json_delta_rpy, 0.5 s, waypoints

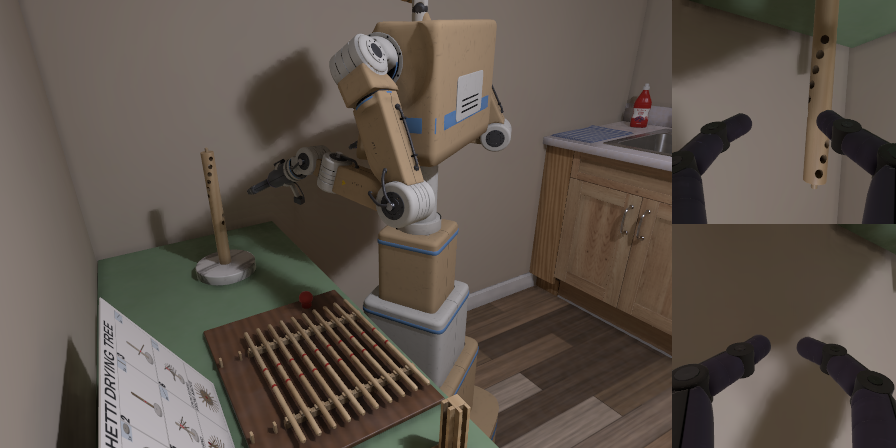R 360 -249 283, 89 13 -43, -10 99 11, 19, tips 0 -18 146, 0 17 146. L 358 256 284, 89 -11 -43, 7 99 -11, 48, tips 0 33 146, 0 -32 147. Base. Camera -462 1095 654, 52 -76 -39, -84 -55 -5

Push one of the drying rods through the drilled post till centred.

{"right": {"position": {"x": -0.1, "y": 173.8, "z": -13.1}, "rotation": {"roll": -8.7, "pitch": -5.4, "yaw": 30.9}, "thumb": {"thumb_x": 0.0, "thumb_y": -0.2, "thumb_z": 0.1}, "index": {"index_x": 0.0, "index_y": -0.3, "index_z": 0.4}}, "left": {"position": {"x": 0.6, "y": 0.0, "z": 0.0}, "rotation": {"roll": -0.1, "pitch": 0.5, "yaw": 0.0}, "thumb": {"thumb_x": 0.0, "thumb_y": -0.1, "thumb_z": 0.0}, "index": {"index_x": 0.0, "index_y": 0.2, "index_z": 0.0}}}
